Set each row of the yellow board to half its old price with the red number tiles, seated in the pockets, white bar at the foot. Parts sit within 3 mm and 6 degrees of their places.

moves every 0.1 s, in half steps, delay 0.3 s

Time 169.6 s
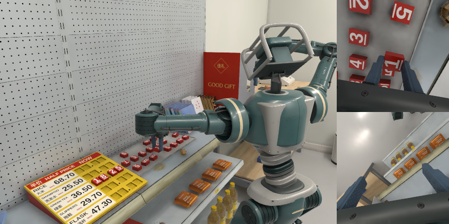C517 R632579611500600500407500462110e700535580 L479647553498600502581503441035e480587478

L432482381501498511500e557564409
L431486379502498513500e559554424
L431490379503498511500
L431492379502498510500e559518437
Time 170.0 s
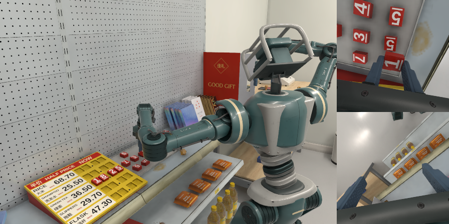C517 R632579611500600500407500462110e700536580 L465641528491600504580510441035e490601455

L431494379501500511500e554510449
L431496379501500511500e549516460
L432500381502498510500e541514469
L440504396502498510500e530510478
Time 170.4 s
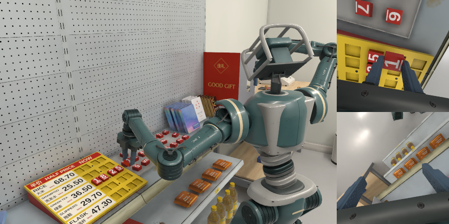C517 R632579611500600500407500462110e700536580 L450639501484598507580518442035e503607441

L450506415
L464506438499500504500
L475506459500500503500
L488502481
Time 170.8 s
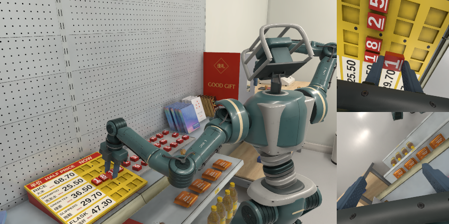C517 R632579611500600500407500462110e700536580 L437640479478597509579523443035e510610436

L497500495
hold
hold
L502516510497500500500
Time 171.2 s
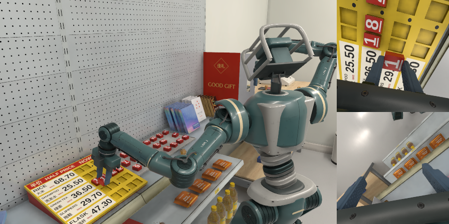C517 R632579611500600500407500462110e700536580 L434641473477597509579524443035e511609436

L505532518e500510503
L504536517499502499500e500510503
L502532513e501508501
L500526508500500500500
L500518506
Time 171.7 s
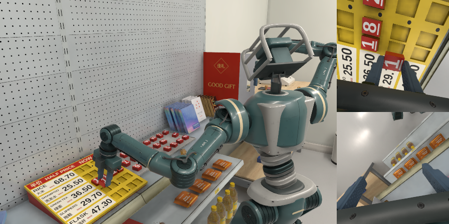C517 R632579611500600500407500462110e700536580 L435645475477597508579523443035e511611436

L501510501
L503506500
L501506501501500496500
L499508501502500491500
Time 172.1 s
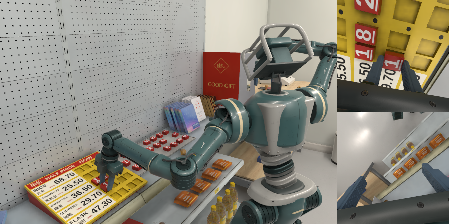C517 R632579611500600500407500462110e700536580 L435650477477597508578523442035e511611436

L497508500502502489500
L497506500502502489500
L497504500
hold
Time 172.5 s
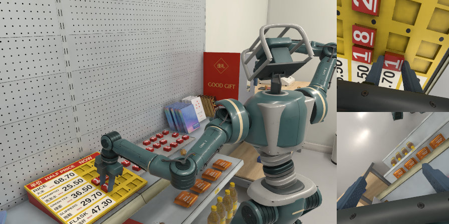C517 R632579611500600500407500462110e700536580 L435652477481598509579520443035e509611437

hold
L500502500500500500515
hold
hold
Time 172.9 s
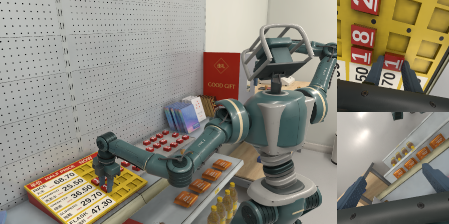C517 R632579611500600500407500462110e700536580 L435652477486598510580517442035e508610438

hold
hold
hold
L503478505
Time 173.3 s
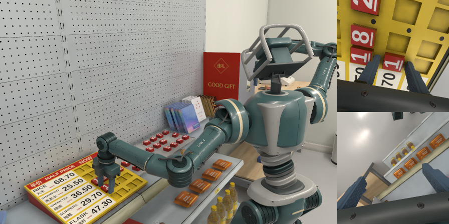C517 R632579611500600500407500462110e700536580 L435653477486598510580517442050e508610438

L511458518e493496505
L520460561e482496514
L527470602e467490525
L530482626e457482534
L533490631500498500500e451480542
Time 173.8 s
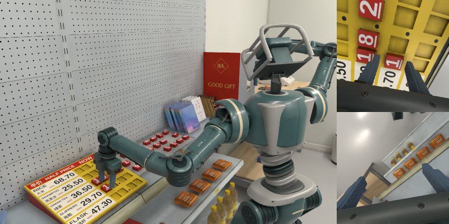C517 R632579611500600500407500462110e700536580 L437646483485598510580518442050e506609439

L533496634503486497500e445472553
L532498633505470491500e443464561
L533502631508456488500e443458570
L532504633511444488500
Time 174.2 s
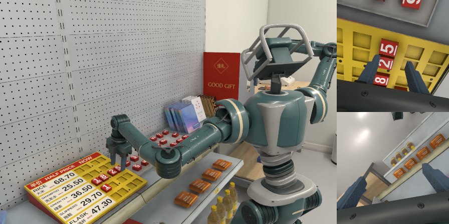C517 R632579611500600500407500462110e700536580 L444643512486599509582517446050e496604448

L530506634513434488500
L530506634516428491500
L530508634518426492500
L529508636519426493500e476454599
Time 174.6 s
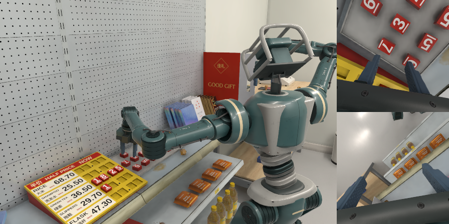C517 R632579611500600500407500462110e700536580 L451644541490599510598512484050e484594466

L529510639521426495500e482456610
L526508636520430499500e492462611
L526512627518440500500
L522512616514450502500
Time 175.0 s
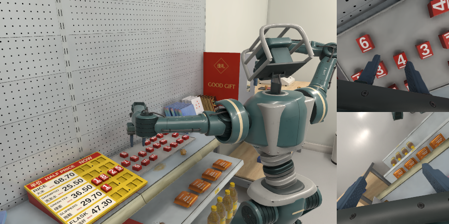C517 R632579611500600500407500462110e700536580 L458646570487598517591506540050e478584488

L519510590510466501500
L512508562507480501500
L505504531504490501500
hold
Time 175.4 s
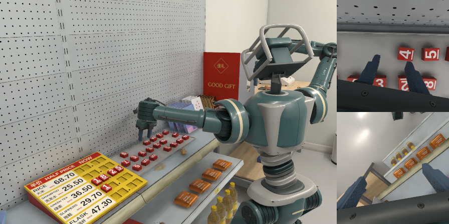C517 R632579611500600500407500462110e700536580 L462649593479596519572501570050e479580507

hold
hold
hold
L501516499501500501500
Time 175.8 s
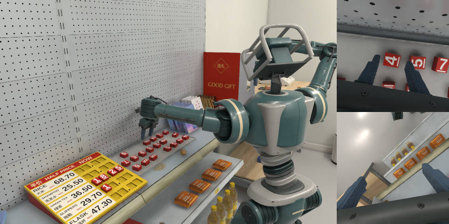C517 R632579611500600500407500462110e700536580 L464649599478595520567500574050e480580515

L503532497
L501538499
L501530501501500501493
L501520501
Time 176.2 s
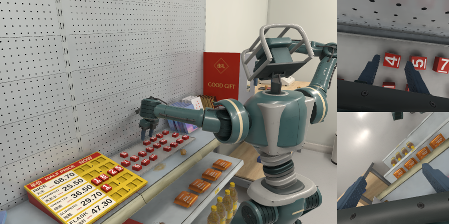C517 R632579611500600500407500462110e700536580 L464653598477595520567500574050e480581515

L500510500
hold
hold
L500500500500500500482
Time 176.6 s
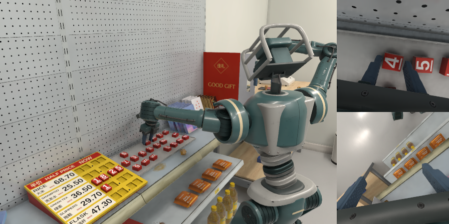C517 R632579611500600500407500462110e700536580 L464657599477595521567500574043e480583516

hold
hold
hold
hold
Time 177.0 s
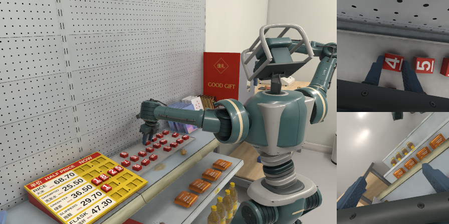C517 R632579611500600500407500462110e700536580 L464658599477595521567500574035e480583516

hold
L498478496
L496458486500502500500
L489450450497510500500
L481454410496522502500e487494403
L474462388495532503500e492508380
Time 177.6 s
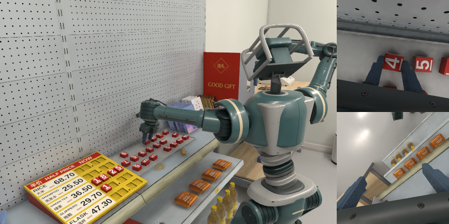C517 R632579611500600500407500462110e700536580 L464653597477595521567500574035e480581513

L472472378493538505500e501524372
L473478377493542505500e513538372
L474482375493546505500
L473486374492548506500
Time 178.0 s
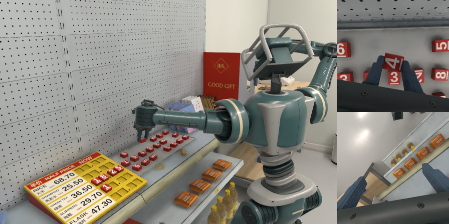C517 R632579611500600500407500462110e700536580 L459645578479595523580503560035e478581496

L470488374492550509500
L472490376495552509500
L473492374495554509500
L473494374495552509500
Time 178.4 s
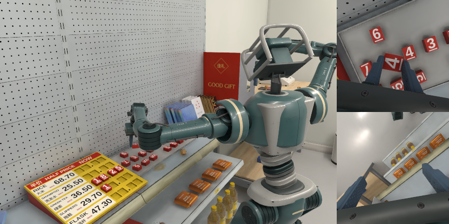C517 R632579611500600500407500462110e700536580 L453641548484595526596510524035e485596463

L473494374496552510500e554546446
L473496374498550509500e553540453
L473500374498546509500e546526461
L473502374498544509500e539518468
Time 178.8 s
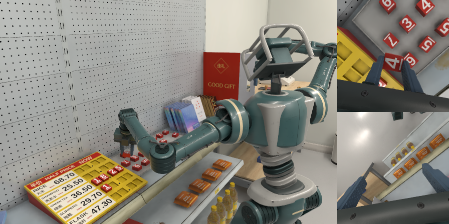C517 R632579611500600500407500462110e700536580 L447639521488595529597517484035e497607447

L475502381499540507500e531514477
L477504396500530506500
L482508415500522503500
L486506437500516503500
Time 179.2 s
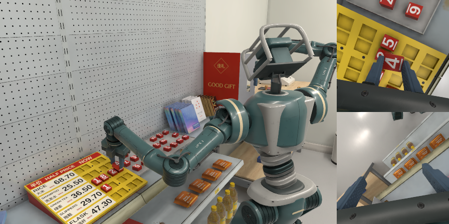C517 R632579611500600500407500462110e700536580 L442639494493594533586523453035e506612440

L489506458500510503500
L495504479
hold
hold
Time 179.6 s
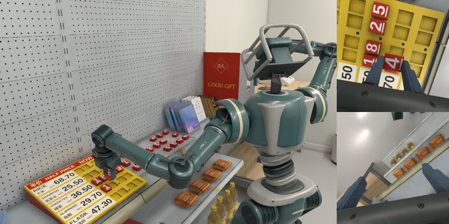C517 R632579611500600500407500462110e700536580 L438640480495594534578525443035e509612438

hold
L505514515499500499500
L510530528496500499500e500510503
L509536526e503516503
L507534519e504514501
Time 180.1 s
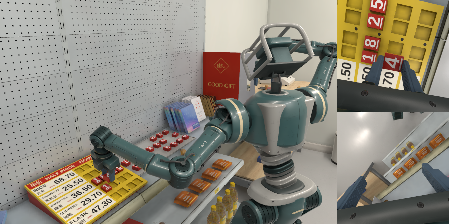C517 R632579611500600500407500462110e700536580 L439641479495594534578525443035e509612438

L503528511
L502518504
L501510501
L503506500
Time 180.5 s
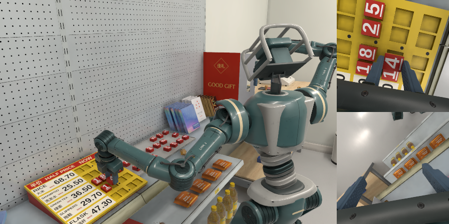C517 R632579611500600500407500462110e700536580 L440648484496595532578523442035e510614438

L501506501501502496500
L499508501502502491500
L497508500502502489500
L496506499501502487500
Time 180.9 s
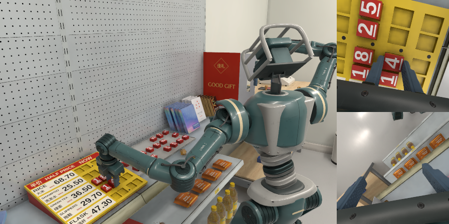C517 R632579611500600500407500462110e700536580 L441651485496594532578523442035e510615438

hold
hold
L500500500
hold
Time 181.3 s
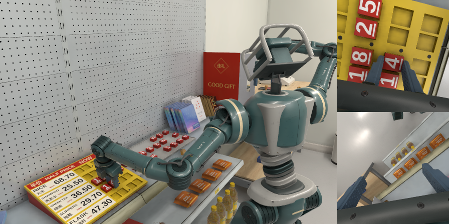C517 R632579611500600500407500462110e700536580 L440652485505594534579517441035e506613440

L500500500500500500515
hold
hold
hold
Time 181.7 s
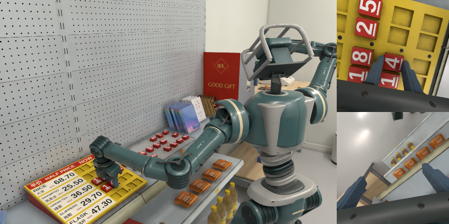C517 R632579611500600500407500462110e700536580 L440652485505594533579517441039e507613440

hold
hold
L503482503
L511464512500498500500e500498500
L525462547497488500500e499500501
